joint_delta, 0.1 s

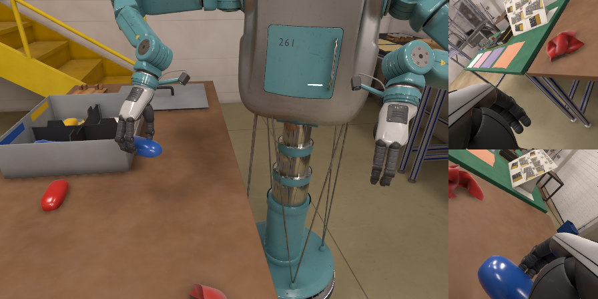R joints 87 69 -108 118 37 -56 79, 462 -320 156, 0 1 -100, 99 -14 0, 44, tips 15 16 124, 21 74 125, 4 74 125. L joints 39 52 -52 130 28 -85 62, 425 213 172, 0 0 -100, -100 0 0, 34, tips 15 -22 124, 21 -71 125, 4 -71 125. Torso joints 397. Base. Camera 1025 112 510, -82 -31 -48, -35 94 0

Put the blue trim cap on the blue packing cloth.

R498557510494512504494485t501517497i500490498m500493498 L500500500500500499500499t500501500m500500500 B500500500
